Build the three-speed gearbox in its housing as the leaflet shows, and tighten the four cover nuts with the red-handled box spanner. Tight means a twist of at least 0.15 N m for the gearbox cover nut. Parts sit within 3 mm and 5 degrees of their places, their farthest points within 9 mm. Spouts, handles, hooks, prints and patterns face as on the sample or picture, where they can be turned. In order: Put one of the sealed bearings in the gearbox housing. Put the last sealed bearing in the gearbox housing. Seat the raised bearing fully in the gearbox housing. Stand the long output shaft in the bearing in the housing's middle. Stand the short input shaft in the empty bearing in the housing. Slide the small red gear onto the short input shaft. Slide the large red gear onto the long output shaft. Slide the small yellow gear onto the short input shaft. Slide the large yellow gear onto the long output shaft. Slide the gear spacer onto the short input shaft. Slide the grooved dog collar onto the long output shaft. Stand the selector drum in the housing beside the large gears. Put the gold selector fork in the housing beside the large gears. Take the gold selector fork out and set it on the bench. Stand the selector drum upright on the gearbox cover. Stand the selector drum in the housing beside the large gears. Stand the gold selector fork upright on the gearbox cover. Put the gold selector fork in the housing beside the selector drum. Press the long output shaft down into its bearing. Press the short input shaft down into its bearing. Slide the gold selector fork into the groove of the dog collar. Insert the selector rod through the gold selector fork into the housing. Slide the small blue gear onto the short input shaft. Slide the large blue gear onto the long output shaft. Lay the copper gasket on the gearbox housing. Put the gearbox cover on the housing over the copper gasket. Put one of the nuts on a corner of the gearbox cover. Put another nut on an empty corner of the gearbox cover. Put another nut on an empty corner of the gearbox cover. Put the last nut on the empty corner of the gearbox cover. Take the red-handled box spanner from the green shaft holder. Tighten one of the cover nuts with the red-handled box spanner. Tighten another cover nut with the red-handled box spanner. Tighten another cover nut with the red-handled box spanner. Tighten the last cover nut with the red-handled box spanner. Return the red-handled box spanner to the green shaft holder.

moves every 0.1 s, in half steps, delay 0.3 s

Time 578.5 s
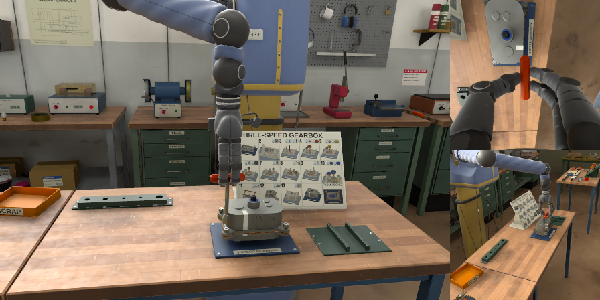C518 R506582448502600496513496401012t500483677i515516677m485518678e424462517

R523462521500408500500
R527468523500408500500
R530472524501408502500e524466496
R531476525501408502500e524476494
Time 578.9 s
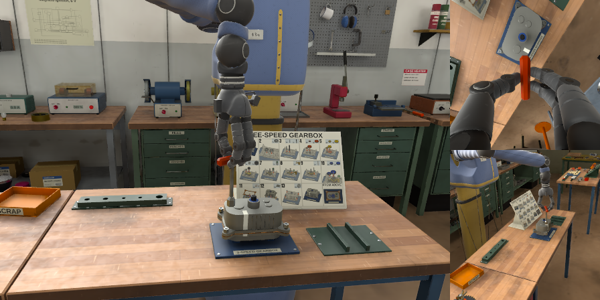C518 R509570451504600497561495421012t500483677i515516677m485518678e425448518

R530478524500408500500
R528484525500408500500
R528486525501408502500
R531486525501408502500e536470493
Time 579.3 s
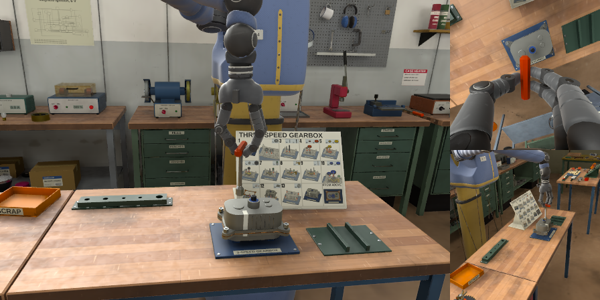C518 R515564455504600500598496479012t500483677i515516677m485518678e429440518

R531488525500408500500e537466495
R531492525500408500500e538464497
R528494525500408500500
R531496525500408500500
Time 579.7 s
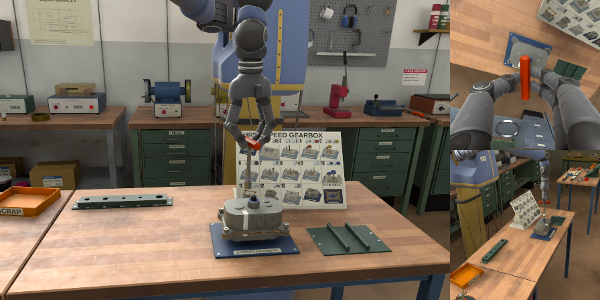C518 R520562460503600503589496546012t500483677i515516677m485518678e435435517

R531498525500408500500
R531502525501408502500
R531502525501406502500e531502489
R532506527500408500500e528502492
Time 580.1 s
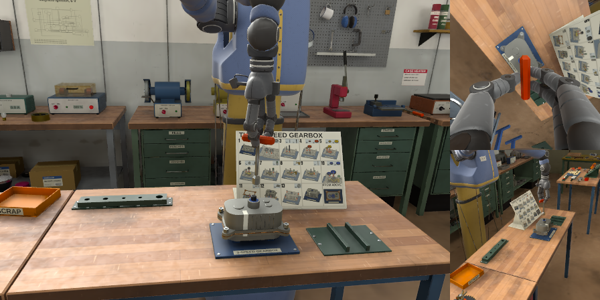C518 R526561465501600504539496592012t500483677i515516677m485518678e443427517

R527510528500410500500
R529510526500408500500e528504492
R532514527500408500500e521516489
R532522527500408500500
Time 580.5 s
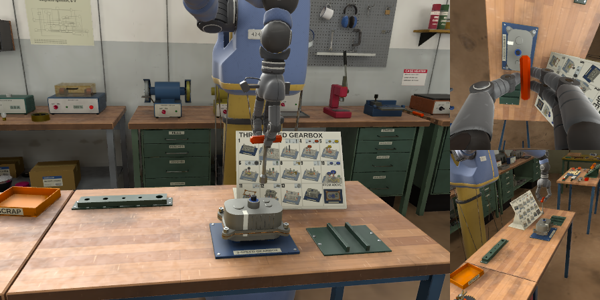C518 R532563470497600504471495596012t500483677i515516677m485518678e450424515

R530524524500410500500e530508490
R528532525500408500500e524514489
R525540524500414500500e511540484
R519550519500440500500e507552481
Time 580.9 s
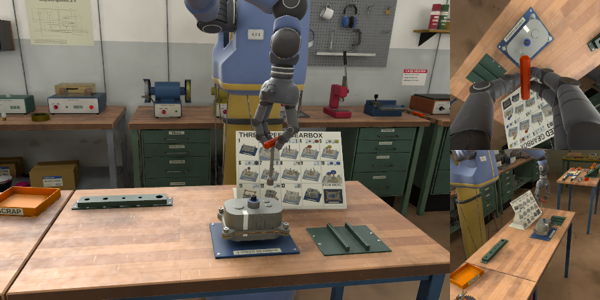C518 R538567476496600502417495556012t500483677i515516677m485518678e456424514

R512556511500468500500e508550483
R506542506500486500500
R503524505
hold
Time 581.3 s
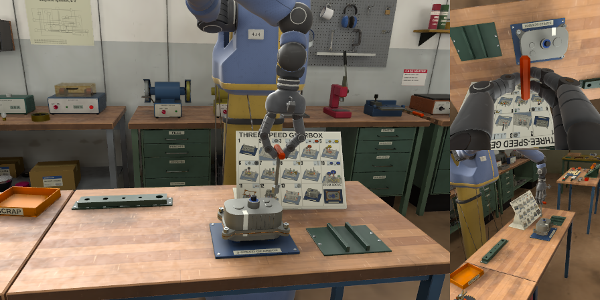C518 R543576480495600499400495500012t500483677i515516677m485518677e460430511

hold
R502496503
hold
hold
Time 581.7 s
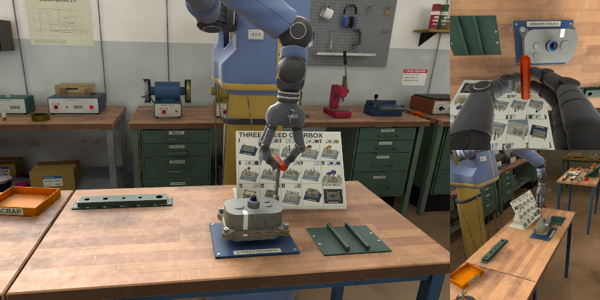C518 R544583480495600499400495494012t500483677i515516677m485518677e462435509

hold
hold
hold
R501502502497504499500
R501506502497508499500
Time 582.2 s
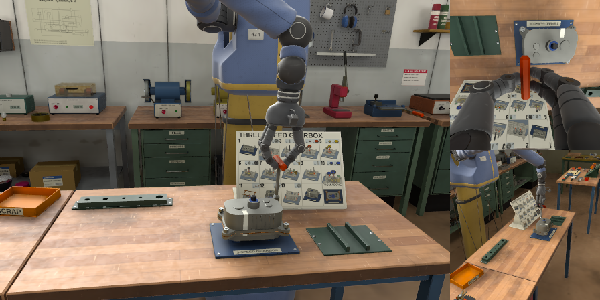C518 R544583480495600499400495494012t500483677i515516677m485518677e462435509

R501508502500510500500
R501508502500508500500
R501508502t500525488i500484493
R502508503
R502508503
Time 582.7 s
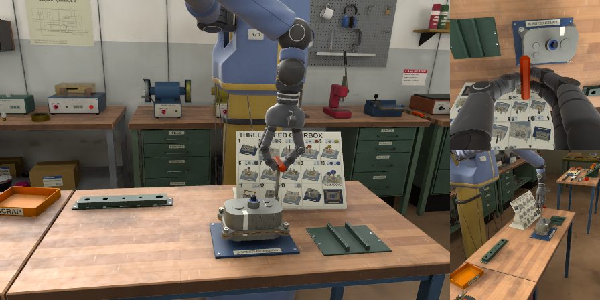C518 R544585480496600499400496499012t500483677i515516677m485518677e461436509

R502506503
hold
hold
hold
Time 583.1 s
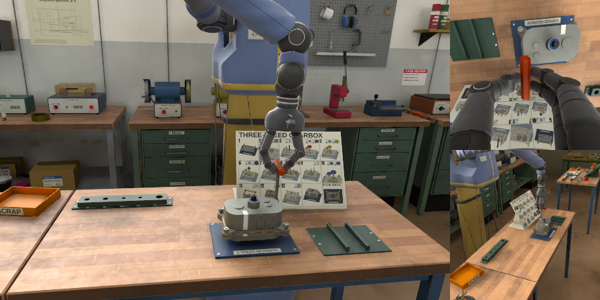C518 R544587480496600499400496500012t500483677i515516677m485518677e461438509

R502496503500526500500
R502496503500554500500
R501498502500578500500
R502498499500594500500e485536495
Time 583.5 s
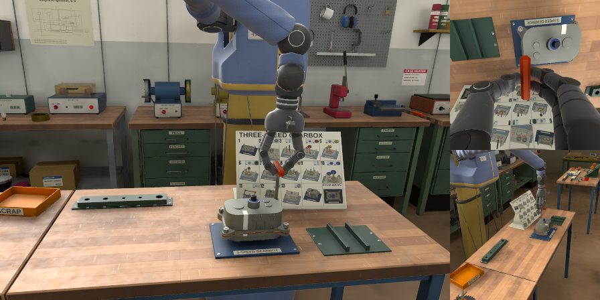C518 R544588480496600499400496502012t500483677i515516677m485518677e462439508

R501498502501600502500
R502496503501602502500
R502498503498602501500
R501498502498602501500e474536500
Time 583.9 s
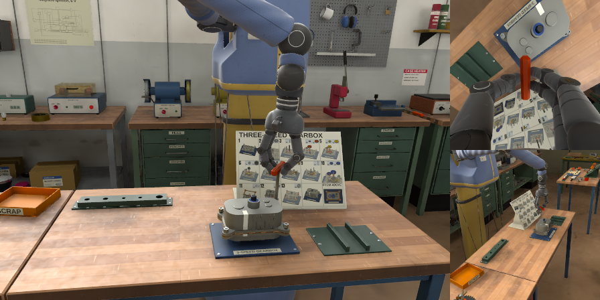C518 R544588480496600502420495560012t500483677i515516677m485518677e458445508

R501498502500602500500
R501496502500600500500
R502498503500598500500
R502498503500598500500e476534504
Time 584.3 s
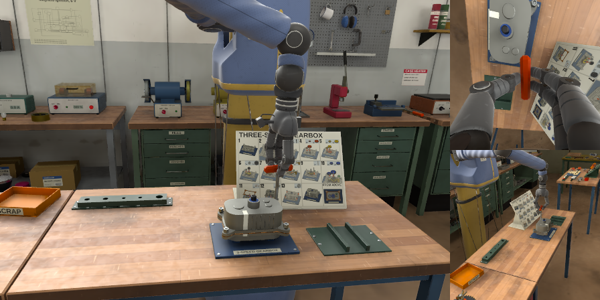C518 R544588480498600504483495598012t500483677i515516677m485518678e453453507

R499498503502598499500
R502496503500596500500
R502496503500600500500e477536505
R502496503500598500500
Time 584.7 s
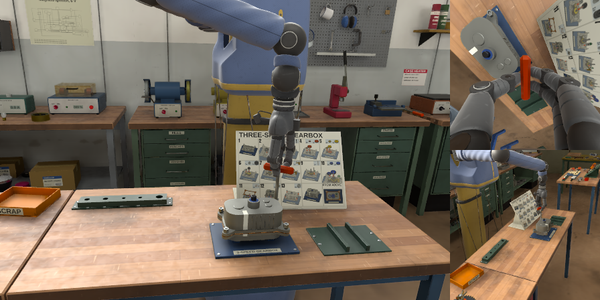C518 R544588480501600505554495584012t500483677i515516677m485518678e448461508

R502498503499596498500
R502498503499594498500
R501498502500594500500
R502498503502596499500e491518501
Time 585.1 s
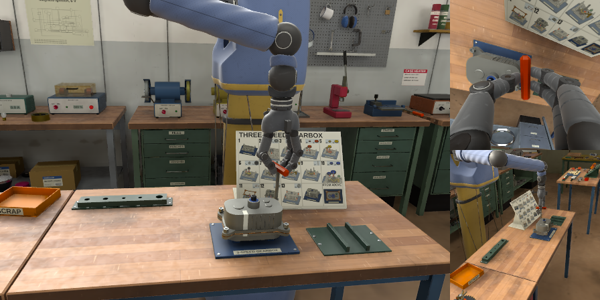C518 R544588480504600503596495526012t500483676i515516677m485518678e442467509

R502498503500594500500
R502498503500592500500
R502498503499594498500
R504496502497592499500e503500501
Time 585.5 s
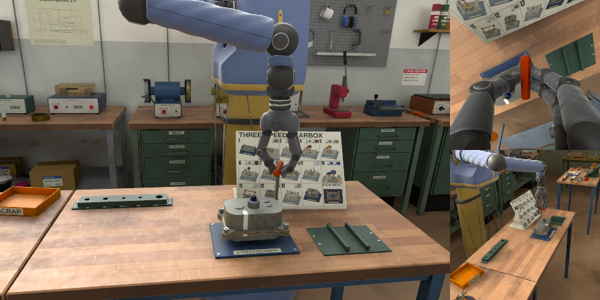C518 R544588480505600500590495457012t500483676i515516677m485518678e439473510

R502496503500590500500e513478494
R504496502500572500500
R502500503500540500500
hold
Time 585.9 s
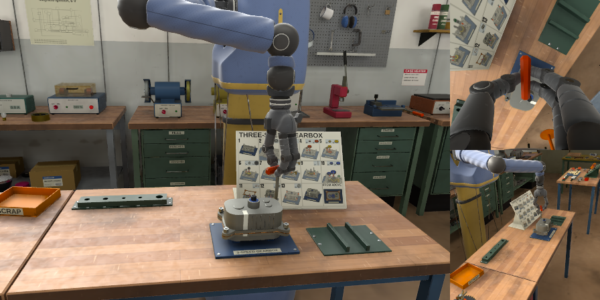C518 R544587480504600497542495409012t500483676i515517677m485518678e439476511

hold
hold
R502486503498492501500e503470498
R503478505498482501500
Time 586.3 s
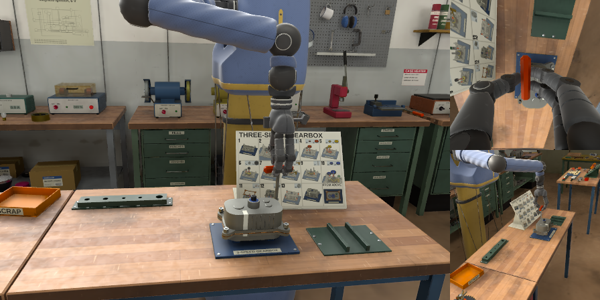C518 R544588480503600496517496402012t500483676i515517677m485518678e440475510

R504482502497466499500e503458501
R502492503498452501500e500466500
R501494502500432500500e498476501
R501498502500416500500
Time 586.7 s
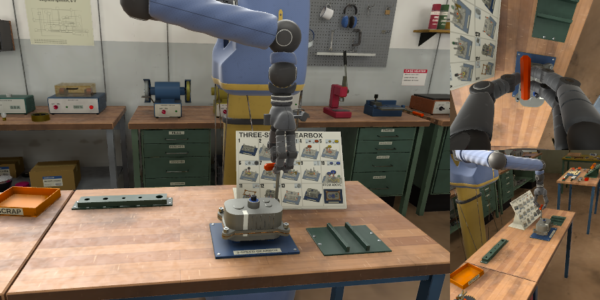C518 R544585481503600496527495404012t500483676i515517677m485518677e441470510

R499500503500406500500
R501496502501406502500e504478500
R503496501501406502500
R504494502500404500500e513470499
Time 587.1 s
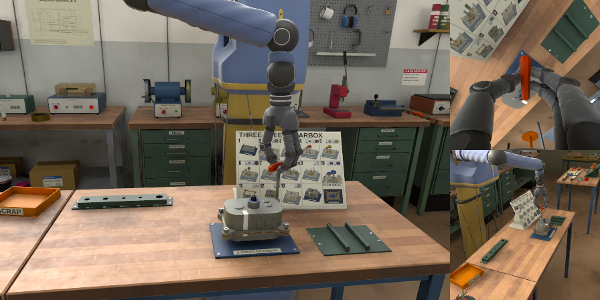C518 R544585481505600498573495431012t500483676i515517677m485518677e441464510

R504494502500404500500
R501496502498408501500
R502498503498412501500
R501496502500414500500
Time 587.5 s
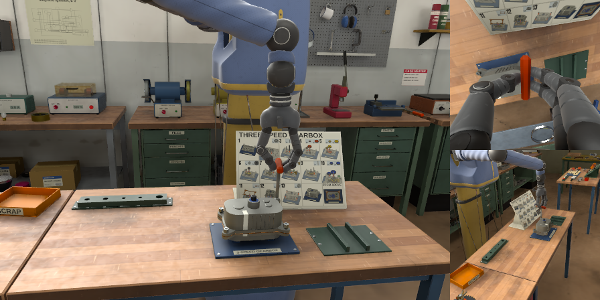C518 R544585480505600502600495496012t500483676i515517677m485518677e443458510

R503496501501412502500
R503498501499406503500
R505496504500402500500
R502496503500400500500
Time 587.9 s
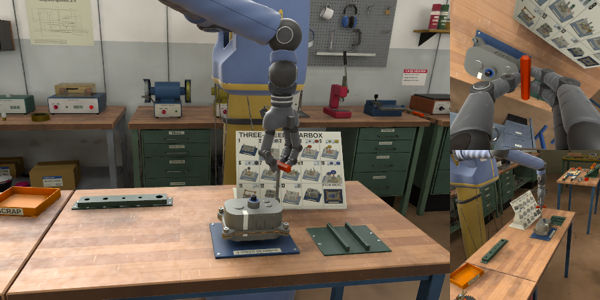C518 R543585481504600504581495558012t500483676i515517677m485518677e446453509

R502496503498400501500e532466498
R504496502498398501500
R504496502501398502500e538462499
R504496502501396502500
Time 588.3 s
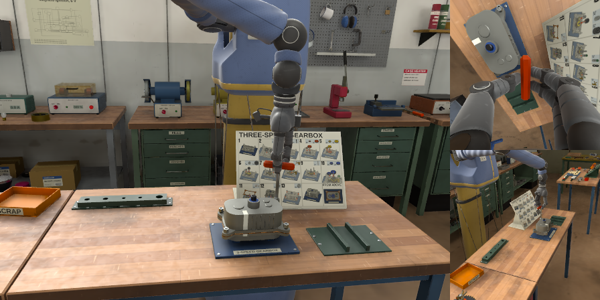C518 R544585481500600505521495598012t500483676i515517677m485518677e452448509

R502496503498396501500e535462503
R502496503500398500500
R502494503500398500500e529464505
R502496503500396500500
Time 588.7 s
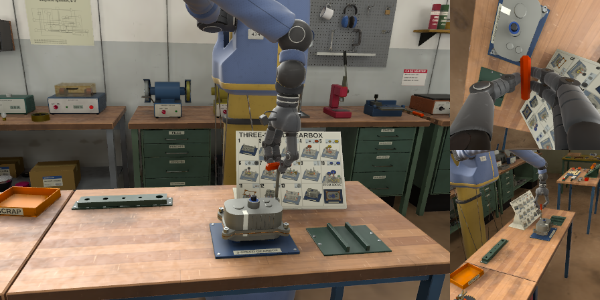C518 R544585480496600503447495585012t500483676i515517677m485518677e461439509

R502496503498398501500
R502498503498396501500e530464509
R502496503500398500500
R502496503500396500500
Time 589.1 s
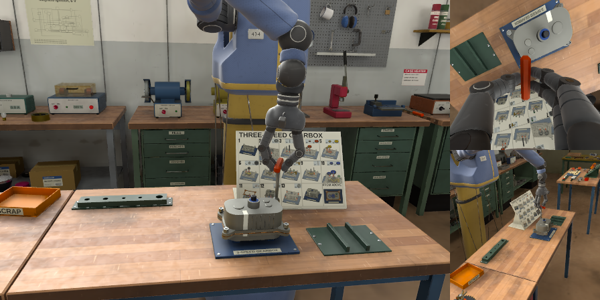C518 R544585481495600500403495524012t500483676i515517677m485518677e467430510

R502496503500406500500
R499498503500432500500e483514496
R501500502500460500500e462540489
R498508501500482500500e468546487
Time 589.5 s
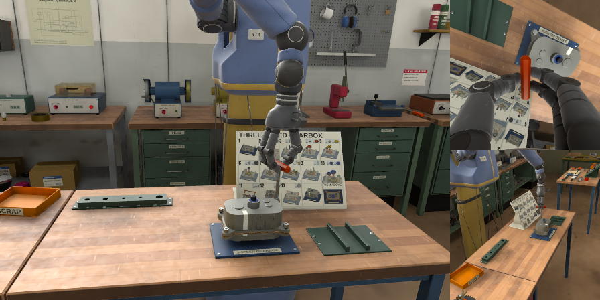C518 R544585481497600496414495450012t500483676i515517677m485518677e473422512

R501510502e486534490
R504504502e494520494
hold
hold
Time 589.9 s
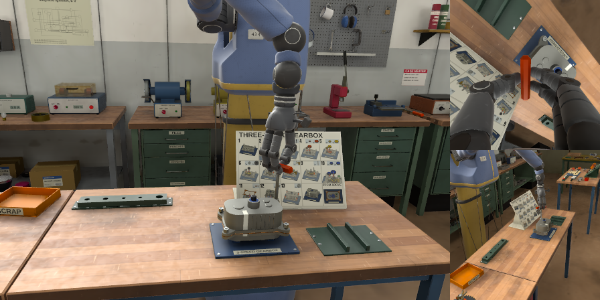C518 R544587481498600495430496429012t500483676i515517677m485518677e468426511

hold
R501498502500526500500e483532492
R501500502500554500500
R501500502500578500500
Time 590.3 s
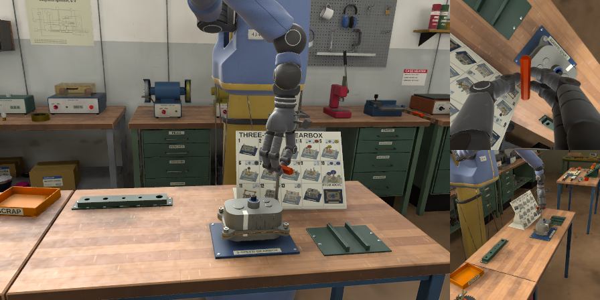C518 R544587481498600495430495429012t500483676i515517677m485518677e467428511

R503498501500592500500
R504498502500602500500
R504498502500602500500e486540493
R502498503498602501500i500484494m500477490
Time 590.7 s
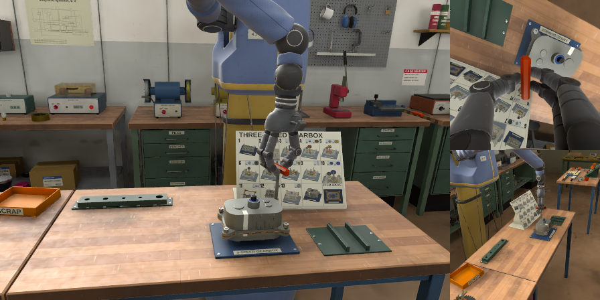C518 R544588481496600497406496466012t500483676i515517677m485518677e464434509

R501498502498602501500
R501498502500604500500e481542496
R501498502500602500500
R501498502500600500500
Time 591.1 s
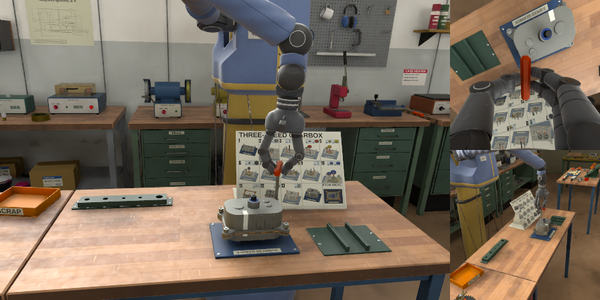C518 R544588481495600500408495540012t500483676i515517677m485518677e460442508

R501498502500602500500
R502498503500604500500e474542500
R502498503500600500500
R502498503500600500500
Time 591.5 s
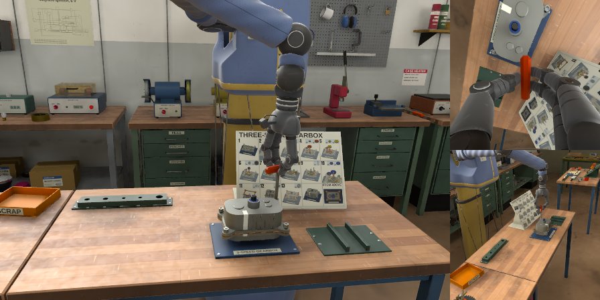C518 R544588480497600504463495593012t500483676i515517677m485518677e455450507

R501496502499598498500e474534505
R499498503500598500500
R502496503500596500500
R502498503500598500500
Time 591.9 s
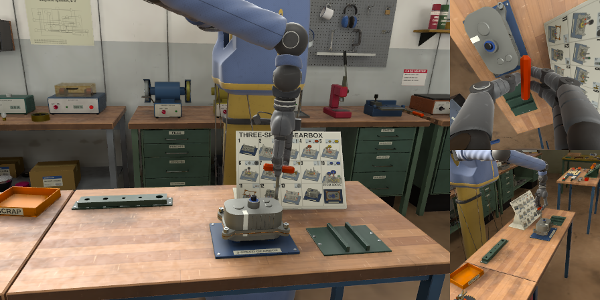C518 R544588481500600505536495593012t500483676i515517677m485518677e449459508

R501498502500598500500e477530505
R502498503499596498500
R502496503499596498500
R502498503500594500500e486530504
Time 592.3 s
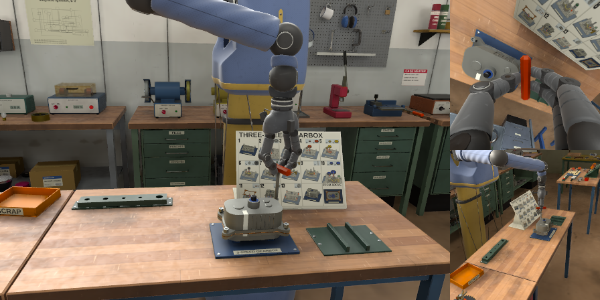C518 R544588481503600504589495545012t500483676i515517677m485518677e444466509

R502498503500594500500
R504496502499594498500
R502498503499594498500e492524503
R502496503500594500500
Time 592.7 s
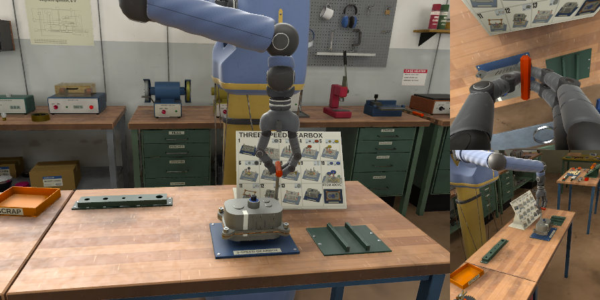C518 R544588481505600501597495475012t500483676i515517677m485518678e440472510

R502496503500592500500e506520498
R504498502498576501500e508494497
R504498502498558501500
R502496503500536500500e508462495
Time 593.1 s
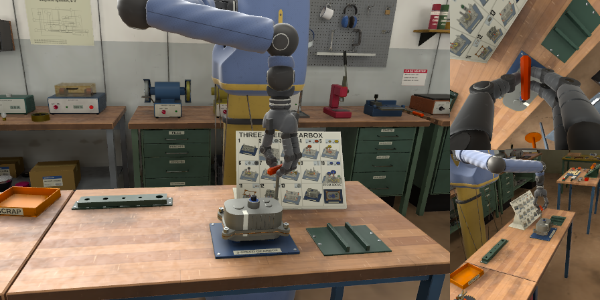C518 R544588481505600498557495418012t500483676i515517677m485518677e439477511

hold
hold
hold
R501488502497492499500
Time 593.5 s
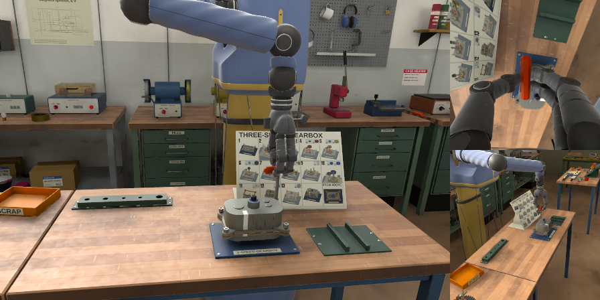C518 R544588481503600496524495403012t500483676i515517677m485518678e441473510

R501480502497482499500e503452501
R501482502500468500500e509446499
R504488502501452502500e504470500
R502496503500432500500e501484502
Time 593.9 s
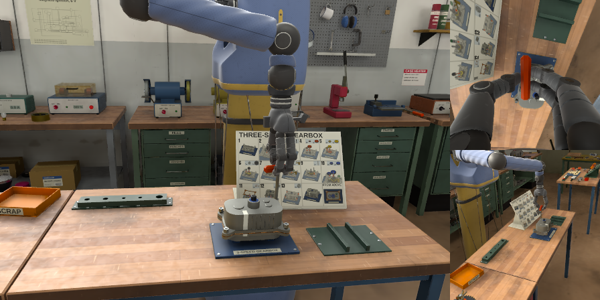C518 R544587481504600496528495404012t500483676i515517677m485518677e440471510

R501498502500414500500
R500496500500406500500
R503496501500406500500e509478499
R501496502498406501500
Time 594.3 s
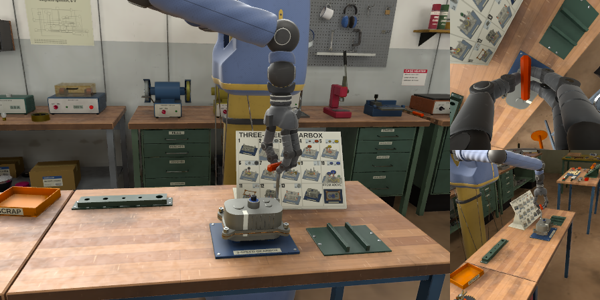C518 R544586481505600497565495424012t500483676i515517677m485518677e442462510

R502496503498410501500
R502496503501414502500e512494497
R504496502501412502500
R503498501500408500500
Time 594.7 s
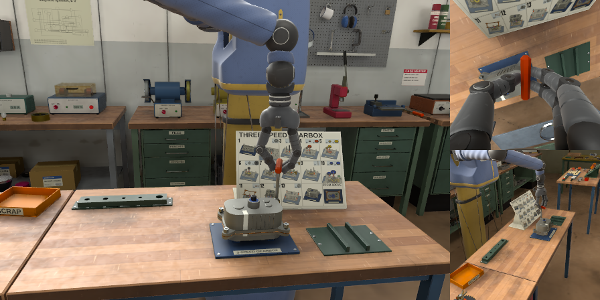C518 R543586480506600500599495484012t500483676i515517677m485518677e443456510

R503496501500404500500e528472496
R504496502498400501500
R504494502498400501500e534462497
R502498503500400500500
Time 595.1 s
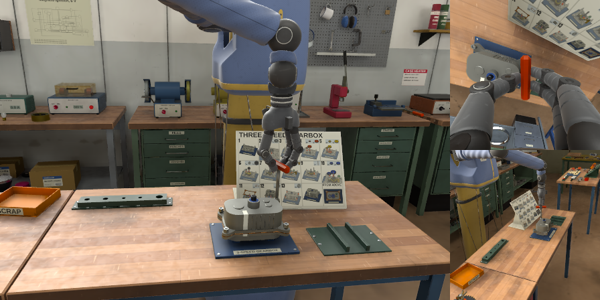C518 R543586480504600504587495549012t500483676i515517677m485518677e446453509

R504496502500398500500e539462498
R502496503498396501500
R502494503498396501500
R502496503498396501500e537464502
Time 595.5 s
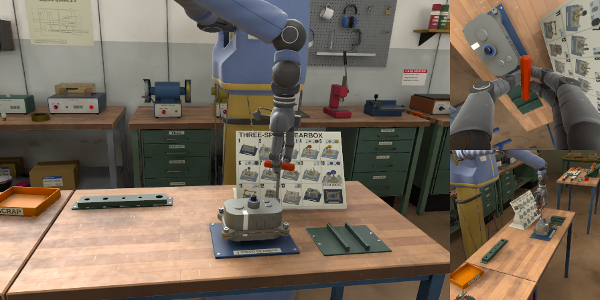C518 R544586481500600505531495595012t500483676i515517677m485518677e453445509

R502496503499398503500
R504496502499398503500e541460504
R504496502500396500500
R502496503500396500500
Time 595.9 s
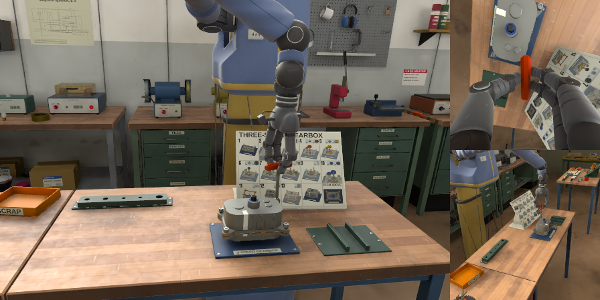C518 R544586481497600503455496589012t500483676i515517677m485518677e462436509

R500496504500396500500e533466507
R501496502500398500500
R502496503498396501500
R502496503498396501500e531468511
